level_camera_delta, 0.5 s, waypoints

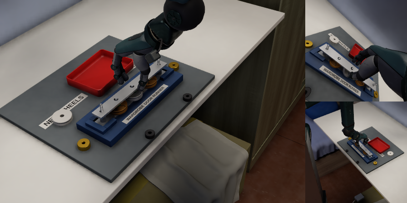R -67 560 727, -6 100 -2, -80 -4 59, 35, tips 15 22 125, 24 71 126, 7 72 126. Base. Camera 639, -2 65 76, 100 3 0

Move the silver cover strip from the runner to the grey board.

R500511500500500500499t501501500i499499500m500500500 B500500500
